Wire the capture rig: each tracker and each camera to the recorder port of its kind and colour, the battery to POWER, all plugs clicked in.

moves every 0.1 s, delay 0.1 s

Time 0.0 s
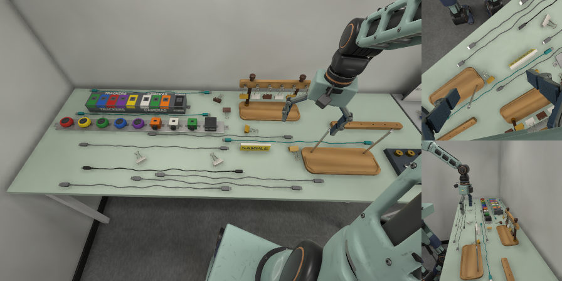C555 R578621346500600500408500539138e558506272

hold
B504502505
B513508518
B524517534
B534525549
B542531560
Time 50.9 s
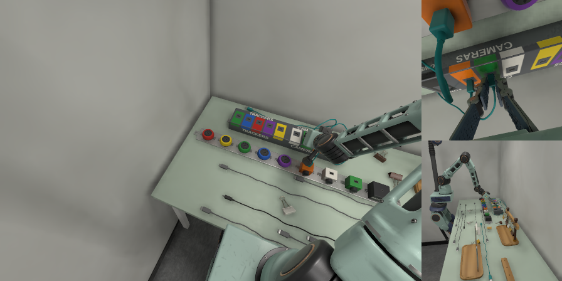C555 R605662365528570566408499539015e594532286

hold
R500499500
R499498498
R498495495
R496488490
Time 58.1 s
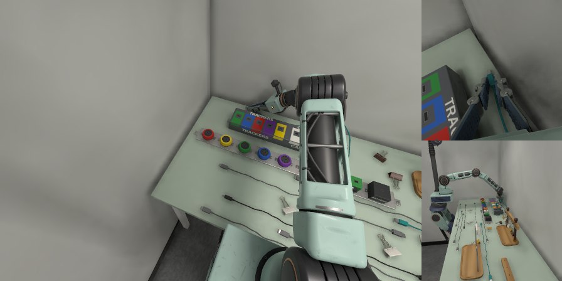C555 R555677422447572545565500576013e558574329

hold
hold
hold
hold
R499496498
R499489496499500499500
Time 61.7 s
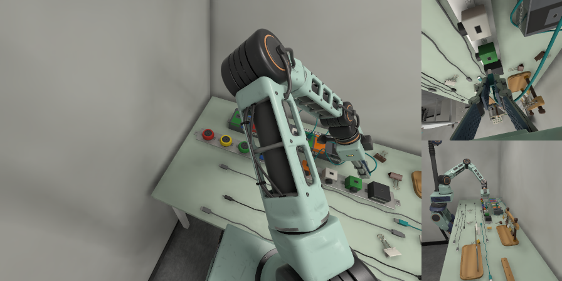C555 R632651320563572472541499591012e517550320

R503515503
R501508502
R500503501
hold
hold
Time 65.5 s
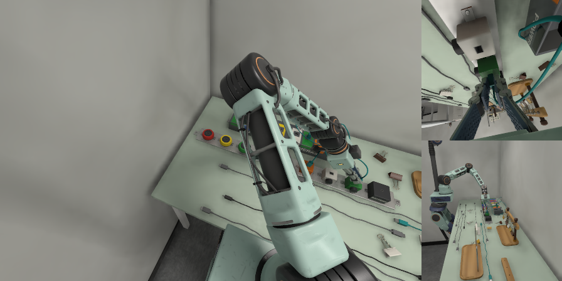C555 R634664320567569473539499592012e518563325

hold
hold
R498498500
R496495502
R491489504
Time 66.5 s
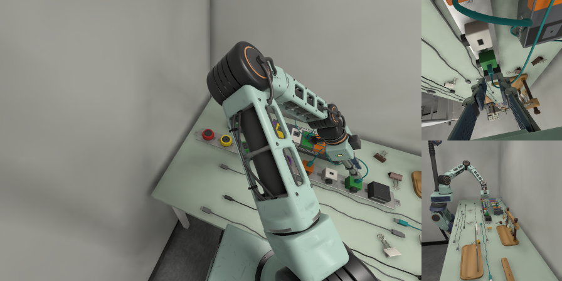C555 R627651323567570473538499592027e510554320

R499467501
R500480500
R501492500
hold
hold
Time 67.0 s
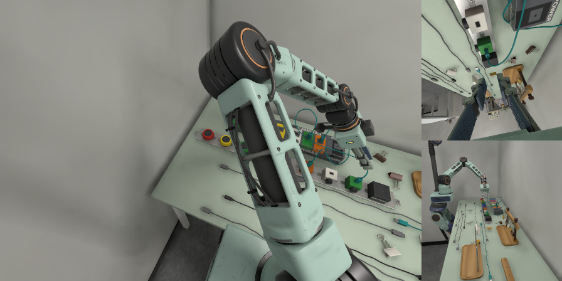C555 R626637323566570473539499592027e508545314

hold
hold
hold
B500499500
B499495500
R500500500 B499491500
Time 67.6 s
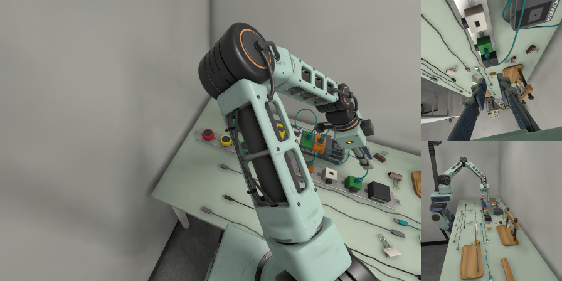C555 R626637323567569473539499592027e508546314

B498488500
B497484500
B497481500
B497477500
B496475501
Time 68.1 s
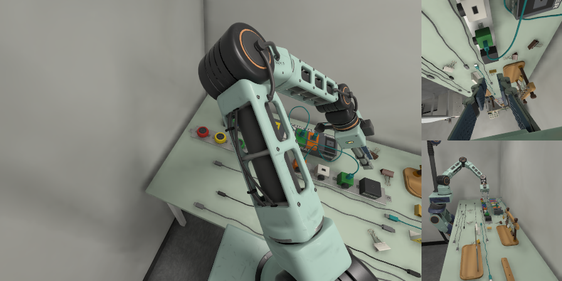C555 R626637323567569473539499592027e508546314

B496472501
B496470500
B495468500
B494466500
B494464500
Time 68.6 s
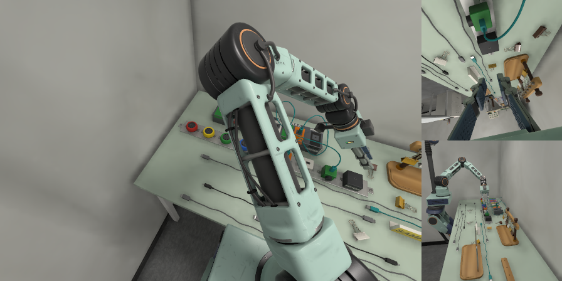C555 R626637323567569473539499592027e506546315

B495463500
B495462501
B494462501
B494461501
B494461500
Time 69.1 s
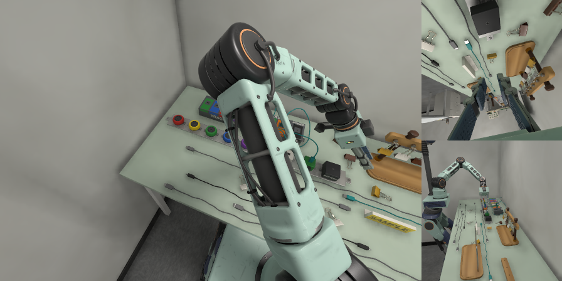C555 R626637323567569473539499592027e508546314

B494461500
B494463500
B494464501
B495465501
B495466500
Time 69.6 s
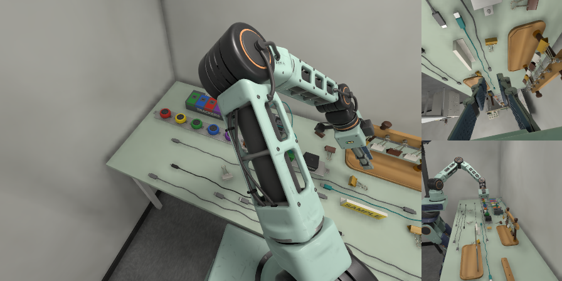C555 R626637323567570473539499592027e506546315

B495468500
B495471500
B496474500
B497477500
B497480500
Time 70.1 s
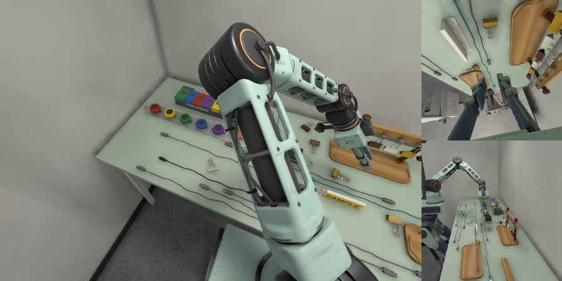C555 R626637323567570473539499592027e506546315

B497482501
B498486501
B499490500
B499493500
hold
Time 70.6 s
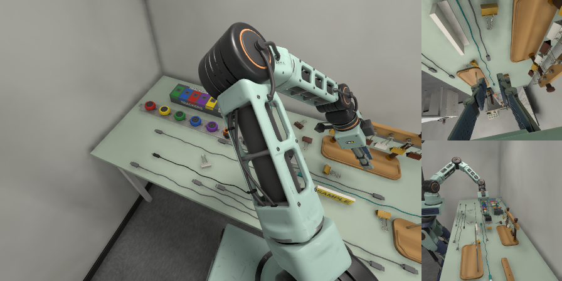C555 R626637323567570473539499592027e507546314

hold
hold
hold
hold
R502500499500498501500
R505500497501496502500
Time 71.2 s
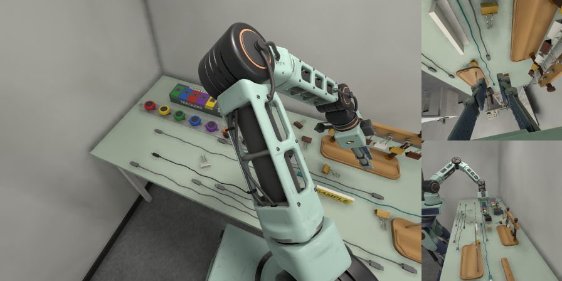C555 R626637323567569473539499592027e508546314

R511499492502492504500
R516498488502488506500
R520498486502485508500
R521499486502484509503
R522499486501483509503
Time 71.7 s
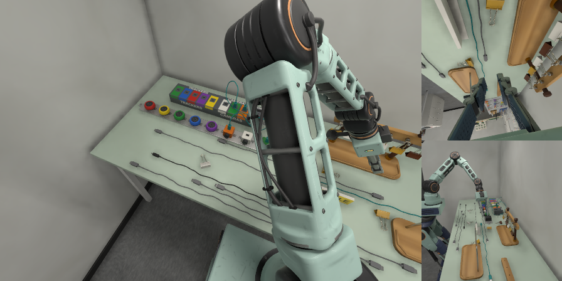C555 R633637319564576486522499597027e520531308

R522499486501483509500
R521498487501484509500
R522498486500484509500
R521498487499484508500e550483459
R521498488499485508500e543490463
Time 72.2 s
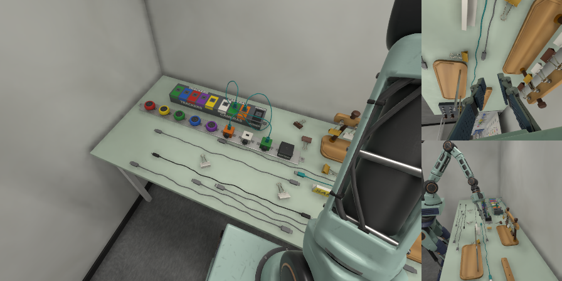C555 R644636311551586505492499600030e551513288

R521499488499485508500e541495466
R523500486498484508500e539499469
R524500486497483508500
R524500487497483508500
R524500486497483508500
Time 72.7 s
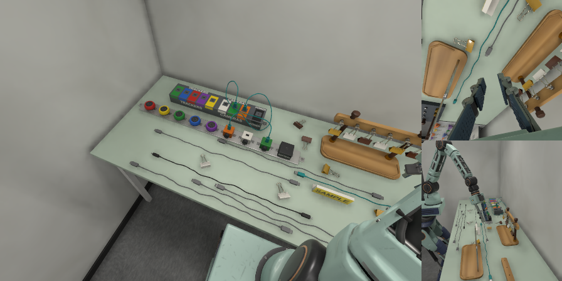C555 R656636304535592514463500593030e572510271

R524501486496484508503
R524501487495484507500
R524502488495483506500
R524502488494483506500
R524502488494484506500
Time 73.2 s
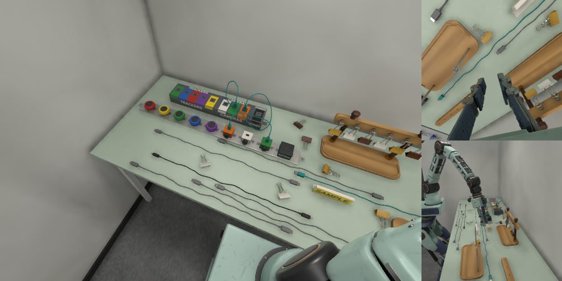C555 R668636298518597515439499579030e589517265

R524502489494484506500
R524502489493483505500
R524503489492483504500
R524503490492484504500
R524503489493484503500
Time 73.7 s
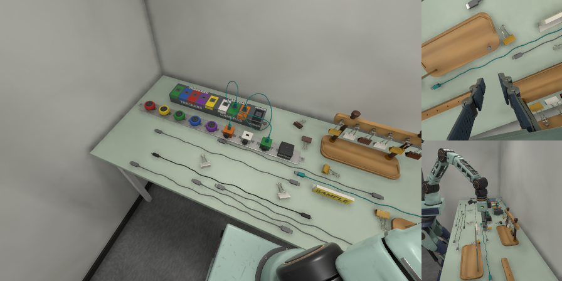C555 R681637291503600506417499556033e603531266

R523503490493484503500
R523504491492484502500
R523505491491484502503
R523504490491483501500
R523504491492483501500
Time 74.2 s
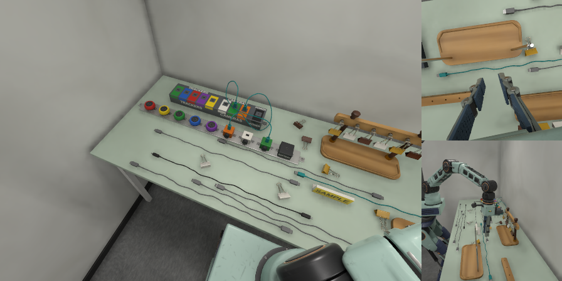C555 R694639285496599489403499525033e615548269

R522505492492484500500
R522506491491484499500
R522506491491483499500
R522506491491483499500
R522507491491484498500
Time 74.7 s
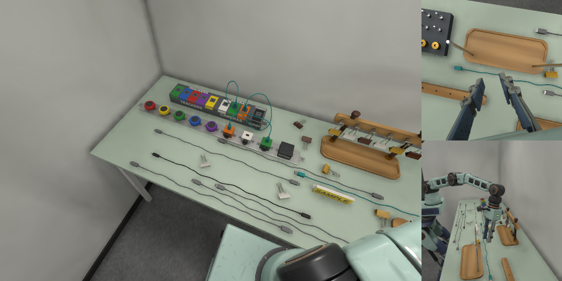C555 R705641280500597475400500497036e622569272

R521508492491484497500e502535502
R520508492492483497500e501516503
R521508492492484497500e497500504
R521509492492484496500e495485507
R521510493492483495500e494474508
